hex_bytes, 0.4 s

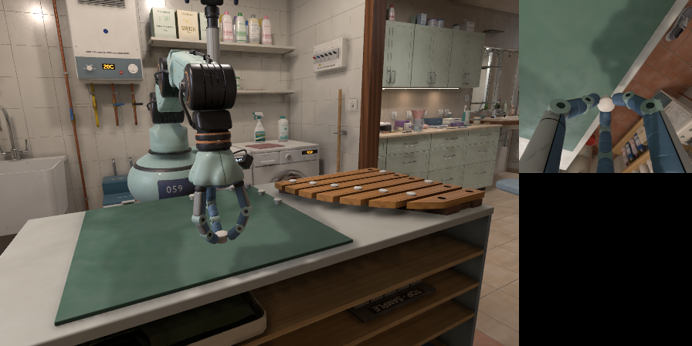R -77 215 497, 2 100 -3, 43 -3 -90, 21, tips 0 -18 146, 17 10 146, -15 8 146. Base. Camera 294, -1 21 98, 100 3 0

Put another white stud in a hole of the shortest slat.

80080B7EF8117E97FFF578008008008027FC80C80580C80D800800800
